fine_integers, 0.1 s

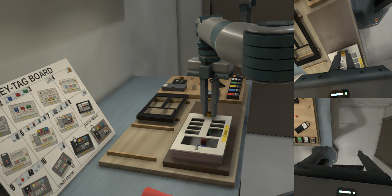R 476 -330 216, 0 0 -100, 0 -100 0, 128. L 454 351 83, 0 0 -100, -100 9 0, 18. Base. Camera 210 1177 469, 46 -81 -36, -88 -46 -7
47641,-33008,21613,31408,-10,-32,12800,45369,35059,8313,21159,-23181,-2,1837,0,0,0

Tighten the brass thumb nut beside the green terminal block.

47634,-33024,21614,31421,-10,-30,12800,45369,35041,8324,19752,-24380,-12,0,-8,0,-1
